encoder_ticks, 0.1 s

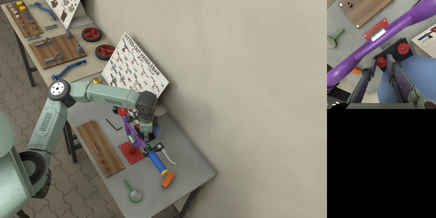R joints -53 104 73 103 78 99 162, 722 -2 163, 12 0 -99, 56 82 7, 26. Torso joints 600. Base. Camera 256 -554 1263, 44 45 -78, 82 -56 14
1443,3226,2874,3218,2934,3180,3890,26,600,0,0,2048

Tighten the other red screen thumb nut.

1443,3225,2872,3217,2935,3181,3911,0,600,0,0,2048
